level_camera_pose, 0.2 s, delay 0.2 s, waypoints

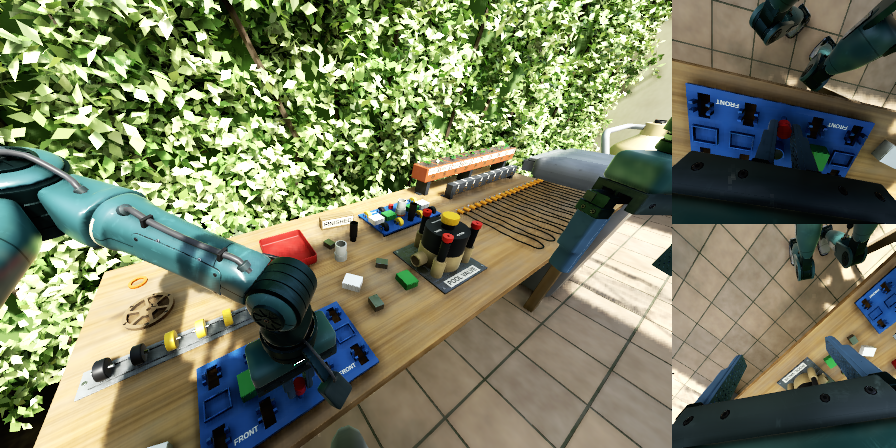R 326 175 197, 0 100 0, -100 0 5, 110. L -59 402 166, -1 100 -1, -87 -1 -50, 18. Base. Camera 460, 0 53 85, 100 0 0
R582544299500600500400500505110 L485601291499600499413499450018 B500500500

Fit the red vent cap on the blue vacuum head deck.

R581544299 L485602292499600499414499449001
